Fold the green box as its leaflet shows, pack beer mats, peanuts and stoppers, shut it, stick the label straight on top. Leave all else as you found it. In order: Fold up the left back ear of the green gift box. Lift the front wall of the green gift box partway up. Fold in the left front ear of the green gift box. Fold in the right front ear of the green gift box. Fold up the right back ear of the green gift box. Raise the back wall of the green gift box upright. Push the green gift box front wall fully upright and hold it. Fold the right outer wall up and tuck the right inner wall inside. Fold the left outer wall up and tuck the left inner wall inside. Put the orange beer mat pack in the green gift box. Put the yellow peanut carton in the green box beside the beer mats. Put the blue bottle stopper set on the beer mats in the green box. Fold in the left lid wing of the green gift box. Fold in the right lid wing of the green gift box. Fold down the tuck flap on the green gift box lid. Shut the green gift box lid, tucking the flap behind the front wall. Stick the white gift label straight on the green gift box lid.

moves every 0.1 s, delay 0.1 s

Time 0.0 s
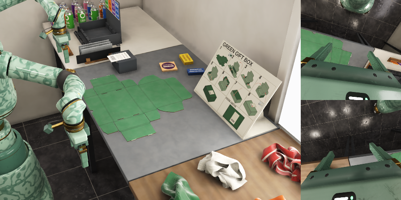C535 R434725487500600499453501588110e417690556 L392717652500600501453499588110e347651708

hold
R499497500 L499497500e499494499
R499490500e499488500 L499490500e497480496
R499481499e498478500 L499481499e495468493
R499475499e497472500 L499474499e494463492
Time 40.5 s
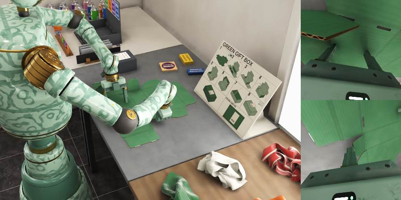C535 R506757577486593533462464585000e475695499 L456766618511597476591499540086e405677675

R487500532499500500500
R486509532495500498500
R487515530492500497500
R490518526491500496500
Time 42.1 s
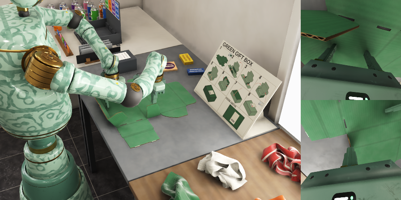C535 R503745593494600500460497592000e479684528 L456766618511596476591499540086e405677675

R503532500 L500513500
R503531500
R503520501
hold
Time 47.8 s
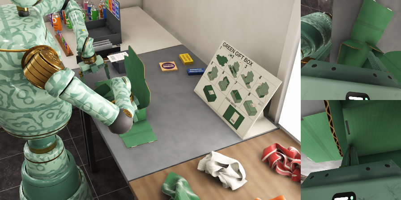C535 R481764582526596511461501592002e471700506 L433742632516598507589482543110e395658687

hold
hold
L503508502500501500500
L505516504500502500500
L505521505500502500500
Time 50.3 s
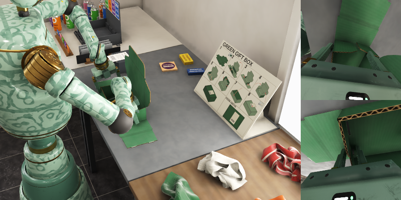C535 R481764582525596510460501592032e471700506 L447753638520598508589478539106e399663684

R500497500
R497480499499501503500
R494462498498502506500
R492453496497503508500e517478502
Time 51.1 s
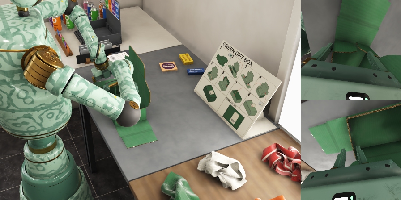C535 R477744579514599506464499593032e478690503 L447753638521598508589478539106e399663684

R514507452496500508500
R514513457497500506500
R513517462
R513521465499500502500
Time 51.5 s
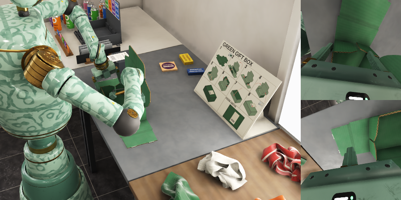C535 R482745558502600501464500593000e477687486 L447753638521598508589478539106e399663684

R514524468
R514526470
R513524472
R509515482
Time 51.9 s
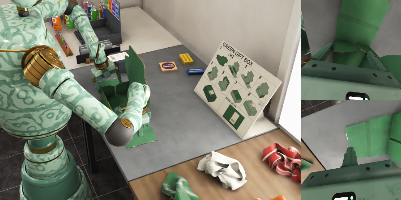C535 R487753545500600500464500593000e472687475 L447753638521598508589478539106e399663684

hold
hold
hold
hold
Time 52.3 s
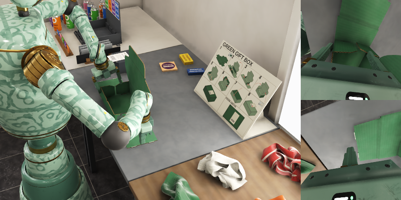C535 R489758539500600500464500593000e470687472 L448753638521598508589478539106e399663684

R500513504
R499524506500501500500
R499525505
R499518504
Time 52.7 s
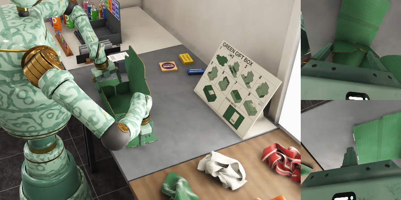C535 R489763540500600500465500594000e470689473 L448753638521598508589478539106e399663684

R499509507
R498504510
R497500511
R498496510503500501500
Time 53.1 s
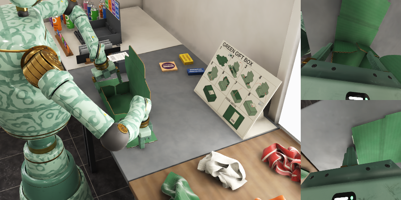C535 R488766540501600499465501594000e469691476 L447753638521598508589478539106e399663684

R500489506509500503500
R499484506516500505500
R498481509519500507500
R497481512520500507500
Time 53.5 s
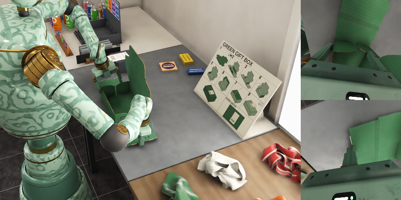C535 R488763542497599510465490593000e468690471 L448753638521597508589478539107e399663684

R496482516520500507500
R495486518518500507500
R493491522512500505500
R491495524506500503540
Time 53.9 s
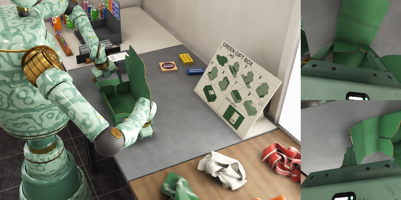C535 R486756547488593535467463587000e466686464 L448753638521597509589478539107e399663684

R492492523508500503540
R496486516511500504540
R496485514512500505540
R494492520511500505540
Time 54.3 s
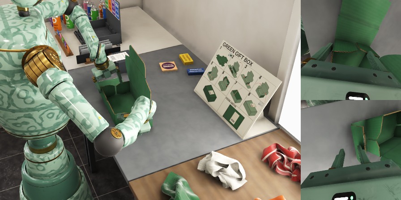C535 R483751554484587546469451582040e465687464 L448753638521597508589478539107e399663684

R491499527509500504500
R490502530506500502500
R489505531503500501500
R489506531500500500496
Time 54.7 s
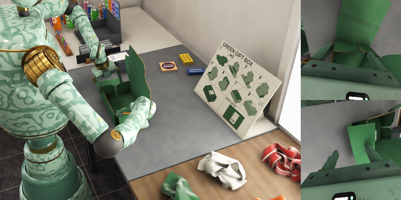C535 R480750564479579557472439574080e465691468 L448753638521597508589478539107e399663684

R489504531496500499500
R489501531492500497480e508512532
R488498531488500496500
R490497529487500495500
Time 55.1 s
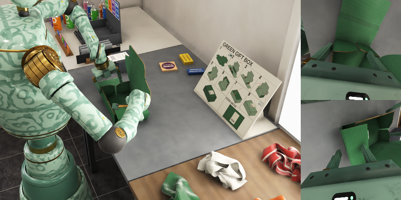C535 R475751576481582554471443577055e467697479 L448753638521597508589478539107e399663684

R495498519491500496500
hold
R501500502 L496511499
hold
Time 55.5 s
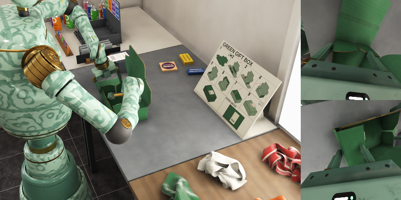C535 R472750584485589543469455584056e471698490 L448753638521597508589478539107e399663684

R500501502499500500500
R498504501493499500500
R495507499487499500497
R494510498483499499500
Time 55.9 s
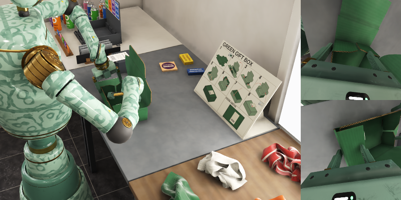C535 R472750584485591539468458585056e472697492 L448753638521597508589477539107e399663684

R494511497482499499495
R494512496482498501500
R493514494483498503495
R493514493483498505500
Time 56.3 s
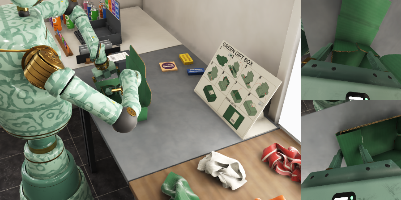C535 R469754583486598516467480592051e475695503 L448753638521597508589477539107e399663684

R491517490483498508492
R490521487484498511500
R489523485487498514490 L496511500
R492511489491499516492 L497508500
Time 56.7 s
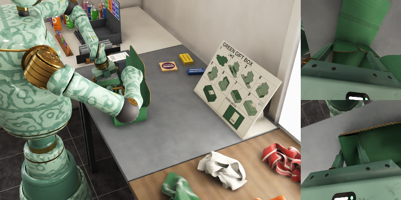C535 R466758580476597494466497594039e476694513 L448753638521597508589477539107e399663684

R495504488492500515473 L497505500
R498502489494500511500 L498502501
R499501493 L499500501
R498501494
